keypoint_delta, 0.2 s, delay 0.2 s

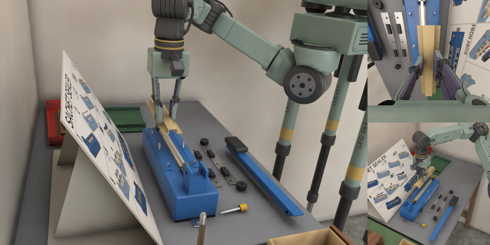R -22 292 723, 0 100 1, -96 0 -29, 20. Base. Camera 1201, 3 40 92, 100 -7 0

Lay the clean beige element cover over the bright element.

R526534463497500498508501500
